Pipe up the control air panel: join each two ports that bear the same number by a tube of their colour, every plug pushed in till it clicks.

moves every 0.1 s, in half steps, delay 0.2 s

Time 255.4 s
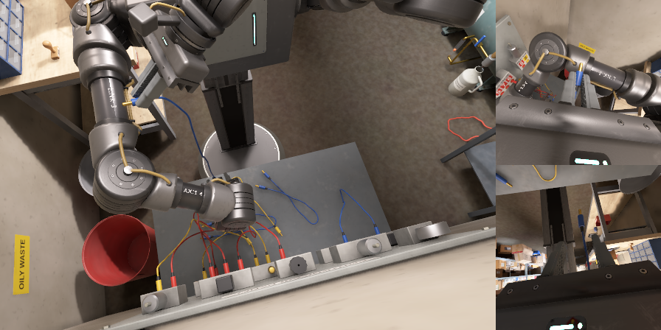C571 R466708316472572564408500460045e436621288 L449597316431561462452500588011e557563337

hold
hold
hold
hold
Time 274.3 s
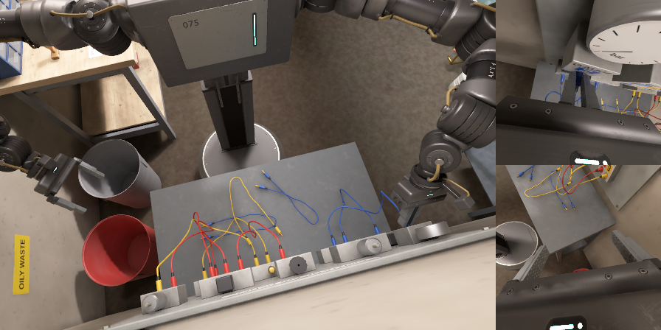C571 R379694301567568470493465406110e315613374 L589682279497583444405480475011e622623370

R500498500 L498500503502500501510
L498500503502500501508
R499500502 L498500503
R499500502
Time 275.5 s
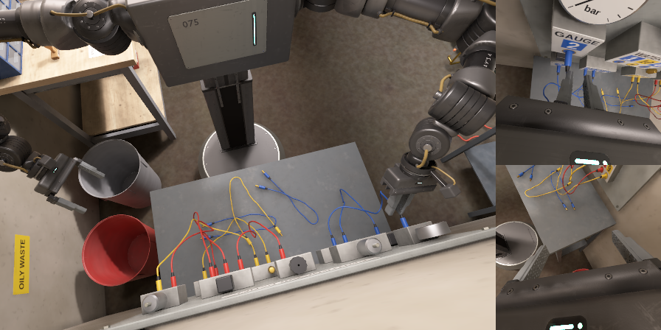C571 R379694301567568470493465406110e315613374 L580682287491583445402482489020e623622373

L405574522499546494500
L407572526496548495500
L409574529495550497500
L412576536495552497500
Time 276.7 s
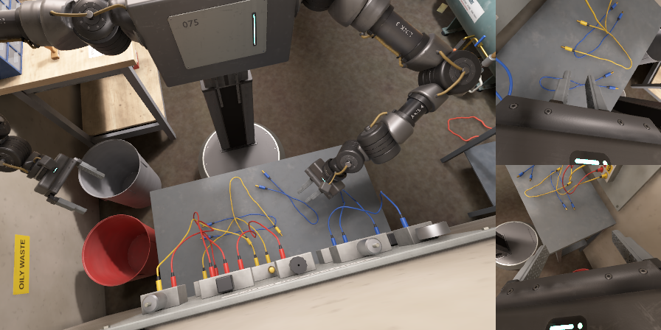C571 R379694301567568470493465406110e315613374 L531726307448580470442492581027e614649365

L430582550492564502500
L432580546492562502500
L435576541493556503500
L445564533495542504500
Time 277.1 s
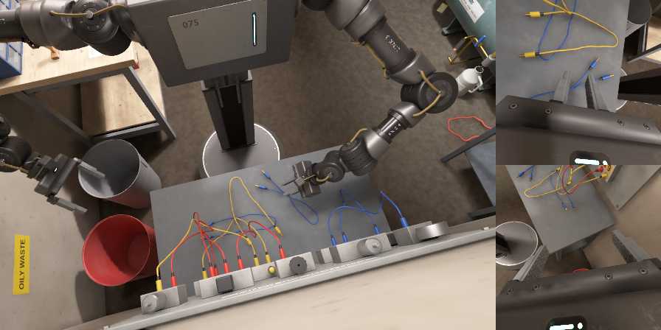C571 R379694300567568470493466406110e315613374 L519740316439578488475496597027e606659359

L457550522496528502500
L476528511497514501500
L490512505
hold
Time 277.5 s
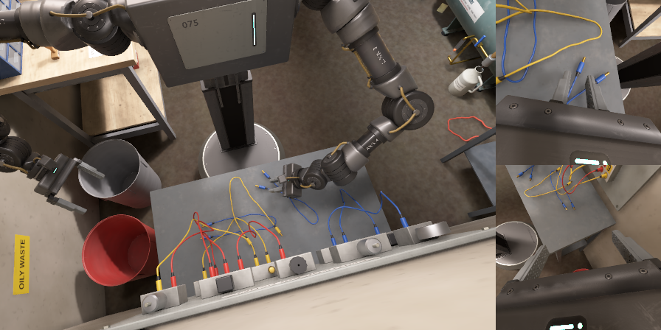C571 R379694300567568470493466406110e315613374 L507753323436576504506499600027e595666353

hold
L486516503500496500500
L473532504500494500500
L465542506
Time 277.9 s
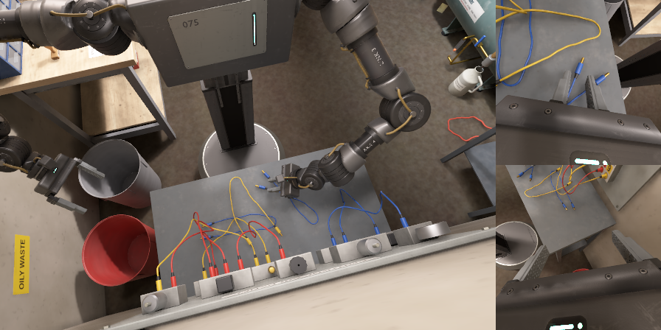C571 R379694300567568470493465406110e315613374 L507754323436577505507500600027e594667352

L470538502
L477526502
L489516502500500500474
hold
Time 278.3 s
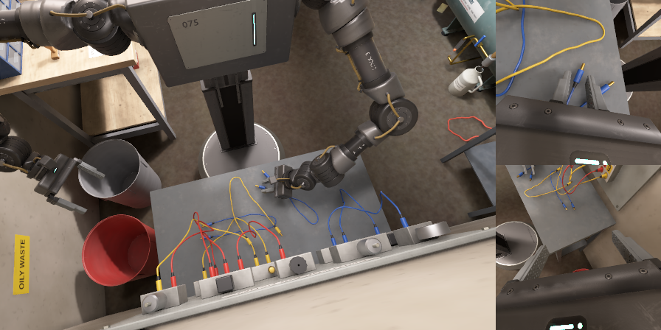C571 R379694300567568470493466406110e315613374 L501762324436577503505500600027e589673352

L500502500
hold
L499496502
L497472505
L493442507500498500500e525470495
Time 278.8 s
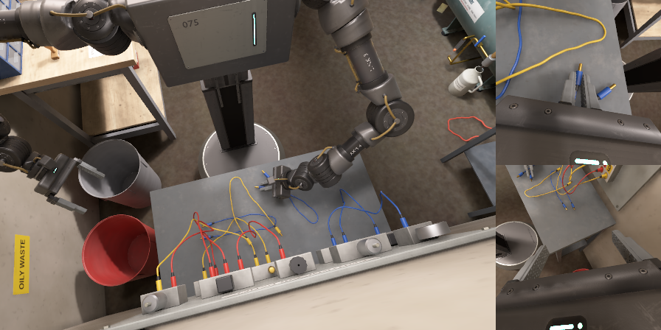C571 R379694300567568470493465406110e315613374 L500763324436576503505500600011e587674352

L483414508499496502500e527462491
L471398505502494504500e523458486
L461390501501492506500e515460484
L458390499504492505500
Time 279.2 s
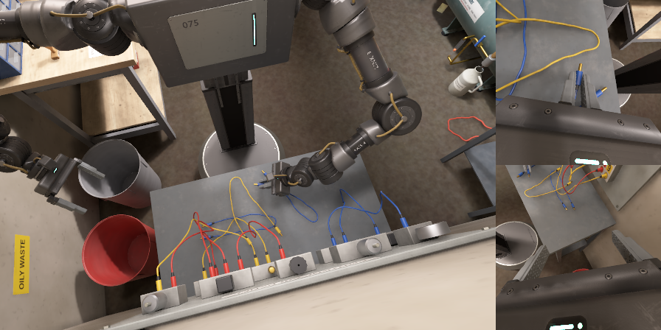C571 R379694300567568470493466406110e315613374 L499754325436577502504500600011e591670351

L457386496503492507500
L458388494503492507500
L457386496501492506500
R502502501503502502500 L456388495502492504500
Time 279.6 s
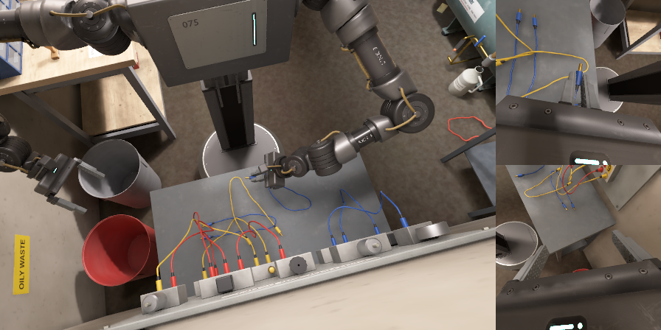C571 R379694300567568470493465406110e315613374 L492735325434575500499499600011e593662347

R514520500520510513500 L454388497502492504500e483444456
R527538499539520525500 L456388495503490507500e479438455
R536548500549526534500 L457390496501490506500
R537548502552528541460 L457388493501490506500
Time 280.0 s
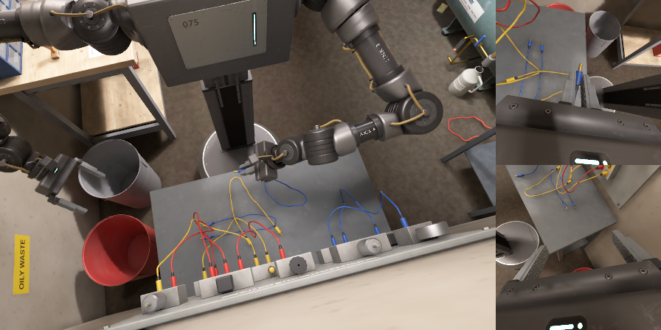C571 R379695301566569470492467406110e315614372 L484714325431573497493497600011e591653340

R532542509548524548460 L456388495502492504500
R527532517543520552460 L456388495502492504500
R522526524538516556460 L454388497502492504500
R525522528534514558460e590532339 L455388499501490506500e458406466
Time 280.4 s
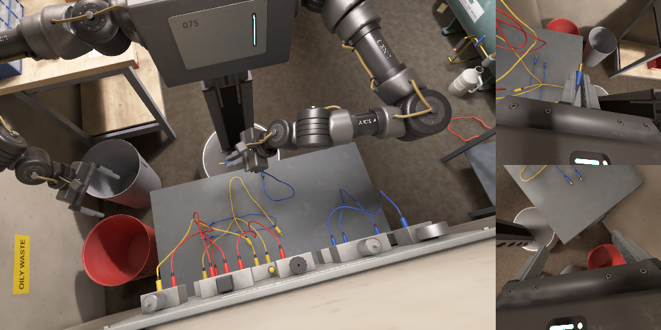C571 R386704301541590489479498402103e319621352 L474690324429570493486496599011e585640332

R536518528528514556471e616500329 L458396499501490503500
R549514527525516554500e635468333 L461400498499490504500
R567516529524522551500e666460336 L461398498499488504500
R585518531523528549500 L461394498498486506500
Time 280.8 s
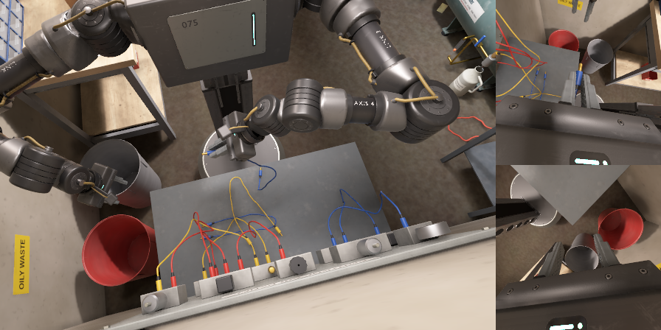C571 R392709306508599508467511406046e334627323 L466669323428569489480495598011e577623325

R600518529520532542500e701470378 L458388499497484505500
R607520529518534535500 L457390501495482504500
R608518525514536530500 L457388503492480505500
R611520527514536526500e675478459 L456388505492478505500
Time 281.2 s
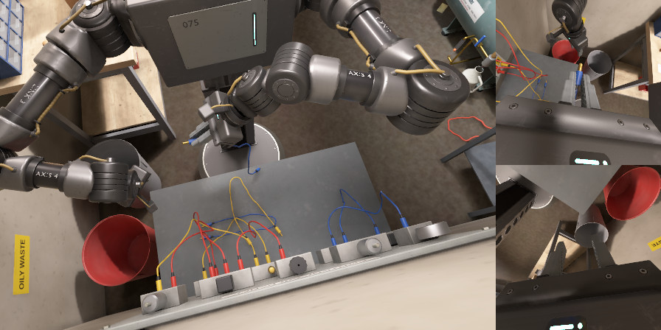C571 R407713311479595525448511415045e367623295 L458649323427566482471495596011e569604323

R613518524514536523500e666474472 L459388504492478505500
R614516519514536523500e647498486 L467392503493480503500
R618518524515536521500e619540501 L479408503493486503500
R618518524514536519500 L487422501496490502500
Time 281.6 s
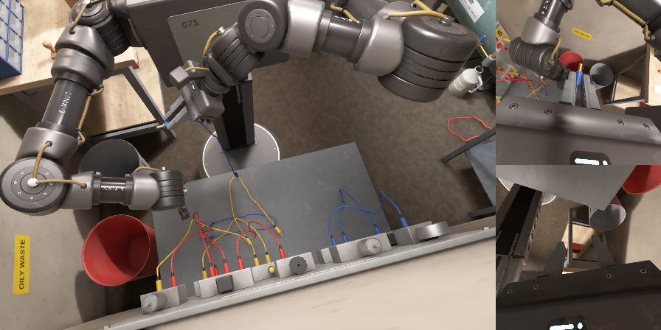C571 R428716315469587539428506430045e401619285 L450627323429564469458498591011e558581326

R615516525514532516500 L493450500
R606516524513528513500
R593512522511522509500
R575508520508516505500
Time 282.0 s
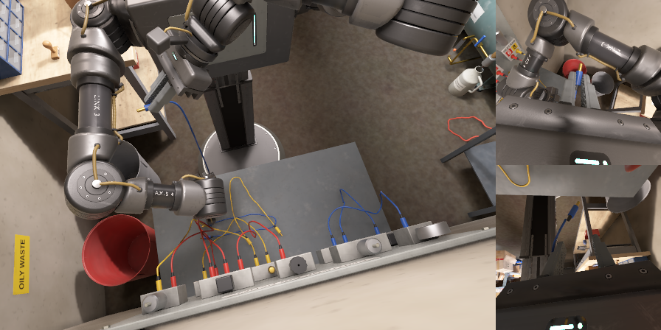C571 R450720320469578555414502449045e422627286 L447612324431562462452500588011e553568333

R548502514
hold
hold
L497500501
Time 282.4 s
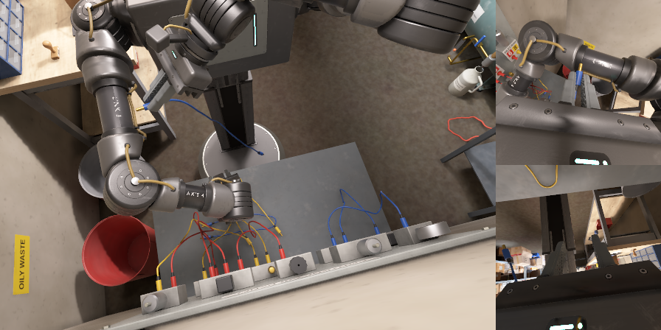C571 R465721323472573563409500459045e435633289 L447612324431561462452500588011e553568333

hold
hold
hold
hold
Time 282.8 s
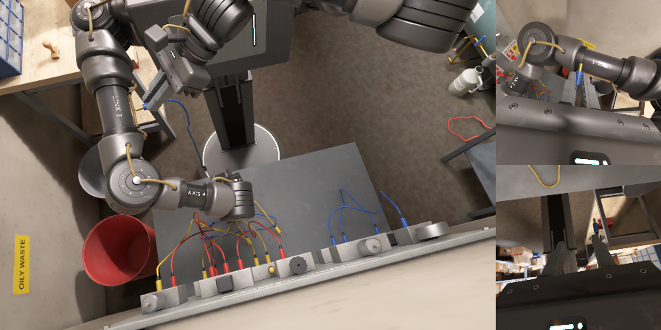C571 R466721323472573563409500459045e435633289 L446612324431562462452500588011e553568333

hold
L500500500
hold
hold
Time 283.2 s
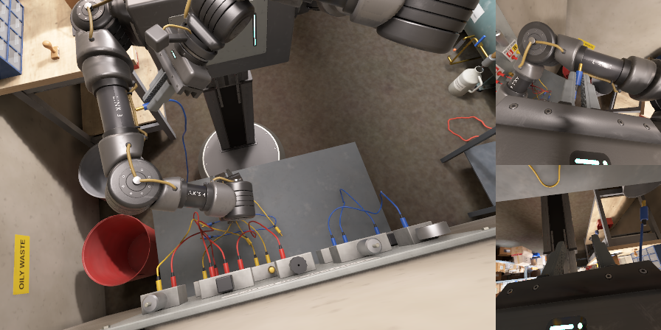C571 R466721323472573563409500459045e435633289 L447612324431561462452500588011e553568333

hold
hold
hold
hold
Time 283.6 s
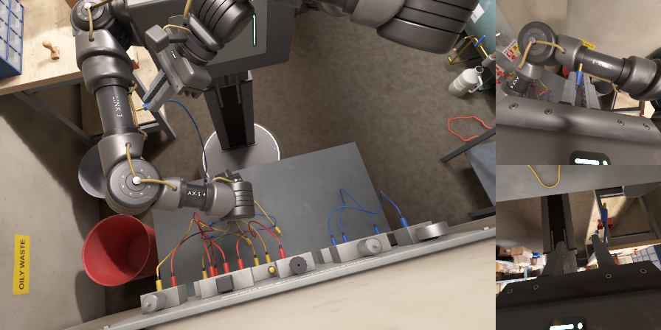C571 R466721323472573563409500459045e435633289 L447612324431562462452500588011e553568333

hold
hold
hold
hold
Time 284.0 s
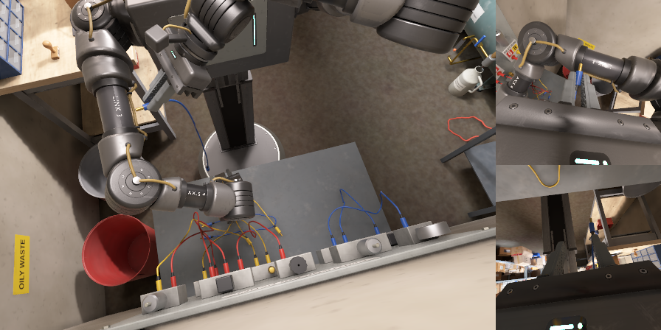C571 R466721323472573563409500459045e435633289 L447612324431562462452500588011e553568333

hold
hold
hold
hold
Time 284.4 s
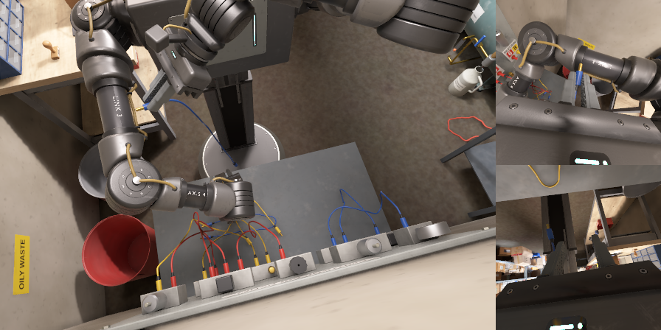C571 R466721323472573563409500459045e435633289 L447612324431562462452500588011e553568333

hold
hold
hold
hold
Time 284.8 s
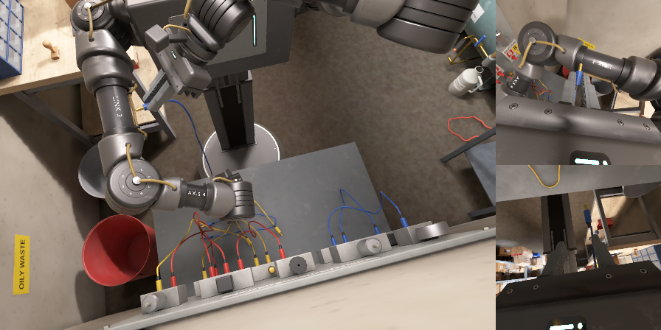C571 R466721323472573563409500459045e435633289 L447612324431562462452500588011e553568333

hold
hold
hold
hold
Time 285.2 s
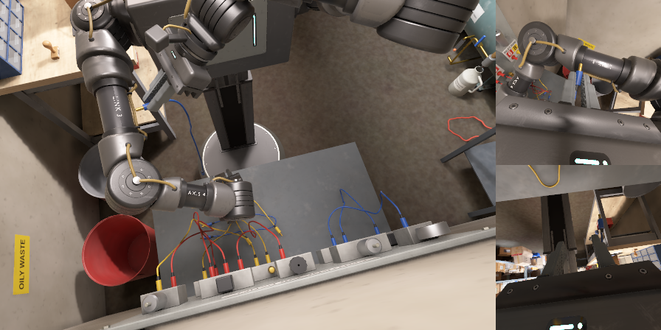C571 R466721323472573563409500459045e435633289 L447612324431562462452500588011e553568333

hold
hold
hold
hold
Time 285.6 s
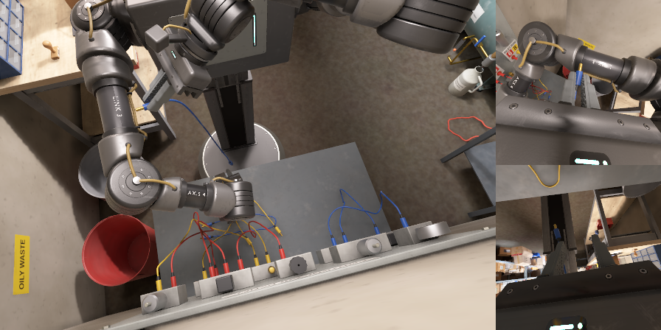C571 R466721323472573563409500459045e435633289 L447612324431562462452500588011e553568333

hold
hold
hold
hold
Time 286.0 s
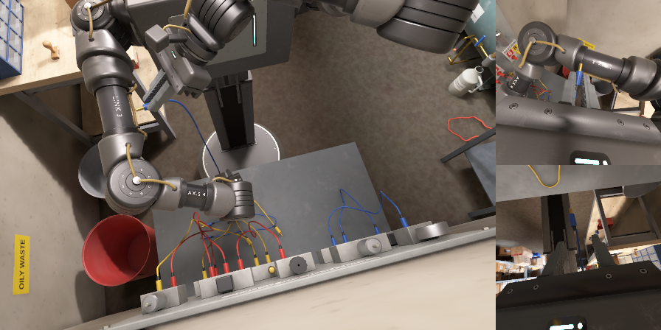C571 R466721323472573563409500459045e435633289 L447612324431562462452500588011e553568333

hold
hold
hold
hold
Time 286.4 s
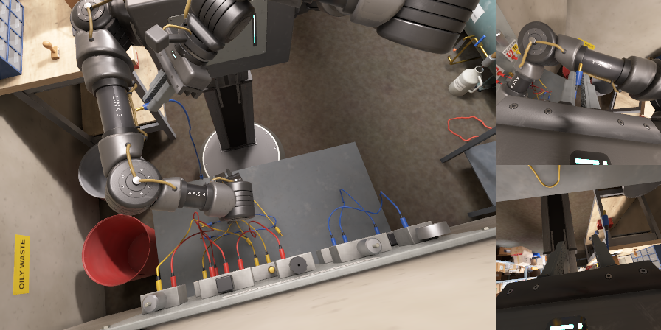C571 R466721323472573563409500459045e435633289 L447612324431562462452500588011e553568333

hold
hold
hold
hold
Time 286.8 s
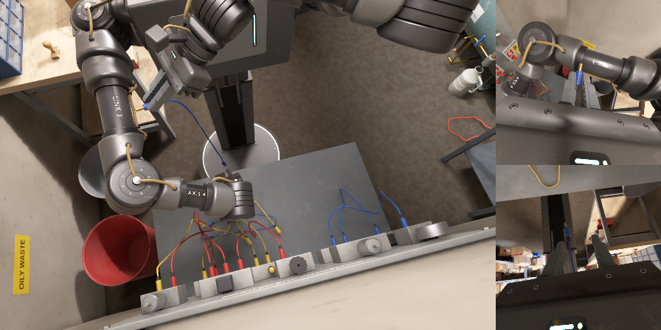C571 R466721323472573563409500459045e435633289 L447612324431562462452500588011e553568333

hold
hold
hold
hold
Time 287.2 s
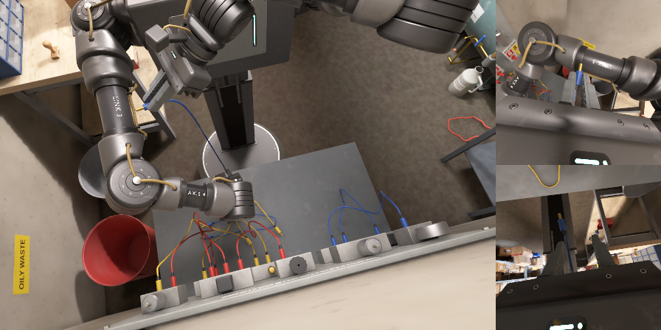C571 R466721323472573563409500459045e435633289 L447612324431562462452500588011e553568333

hold
hold
hold
hold
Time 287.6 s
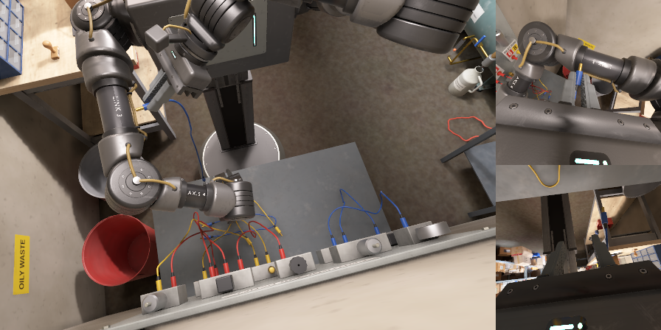C571 R466721323472573563409500459045e435633289 L447612324431562462452500588011e553568333

hold
hold
hold
hold
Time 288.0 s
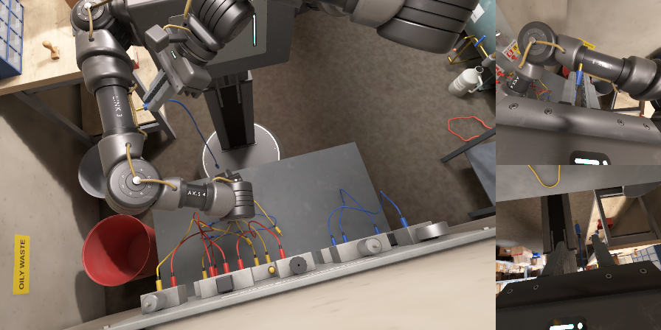C571 R466721323472573563409500459045e435633289 L447612324431562462452500588011e553568333

hold
hold
hold
hold
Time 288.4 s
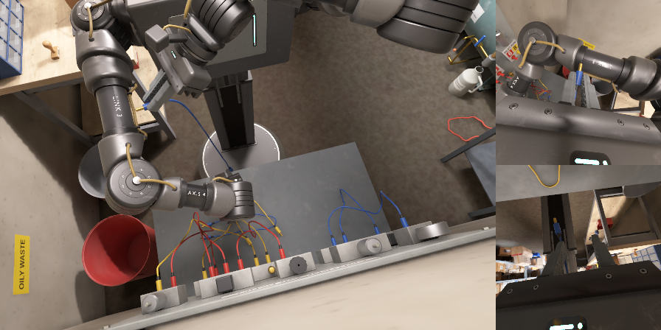C571 R466721323472573563409500459045e435633289 L447612324431562462452500588011e553568333

hold
hold
hold
hold
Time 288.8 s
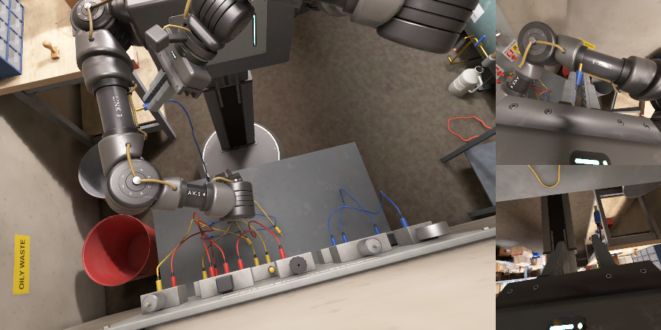C571 R466721323472573563409500459045e435633289 L447612324431562462452500588011e553568333

hold
hold
hold
hold
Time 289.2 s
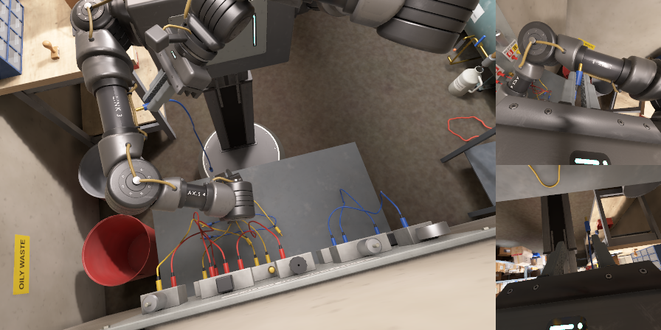C571 R466721323472573563409500459045e435633289 L447612324431562462452500588011e553568333

hold
hold
hold
hold
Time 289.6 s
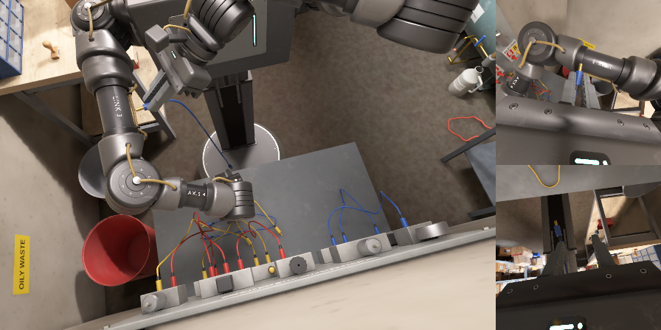C571 R466721323472573563409500459045e435633289 L447612324431562462452500588011e553568333

hold
hold
hold
hold
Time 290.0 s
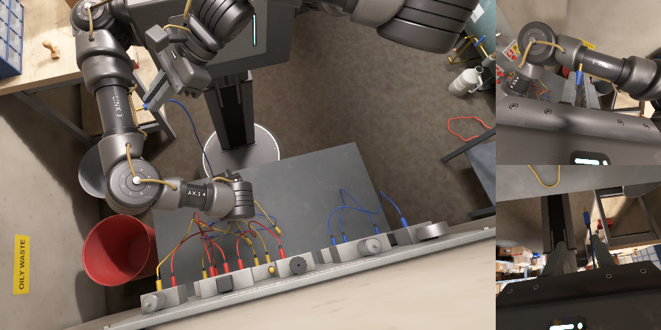C571 R466721323472573563409500459045e435633289 L447612324431562462452500588011e553568333

hold
hold
hold
hold
